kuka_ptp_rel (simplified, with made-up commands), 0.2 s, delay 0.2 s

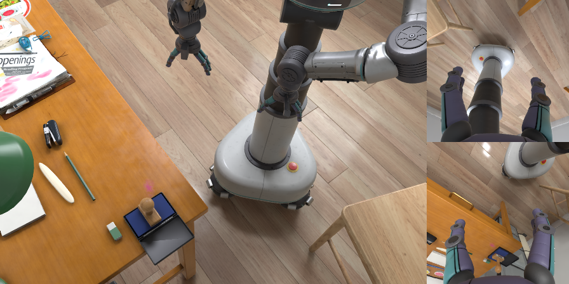R joints 130 1 -28 143 -66 22 -45, 182 -269 882, 0 0 -100, 0 100 0, 83, tips 0 -50 96, 8 49 97, -8 49 97. L joints 86 -1 59 103 78 61 18, 224 -31 813, 0 0 -100, 0 -100 0, 83, tips 0 50 96, 8 -49 97, -8 -49 97. Torso joints 344. Camera 797 -121 1577, -51 -6 -86, -18 98 3

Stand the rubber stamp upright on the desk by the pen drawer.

R: PTP_REL {A1 -0.01, A2 0.07, A3 0.00, A4 -0.13, A5 -0.21, A6 -0.08, A7 0.20}
L: PTP_REL {A1 -0.02, A2 -0.12, A3 -0.03, A4 -0.09, A5 0.02, A6 -0.04, A7 0.03}
SET_torso({t1 -17.0})
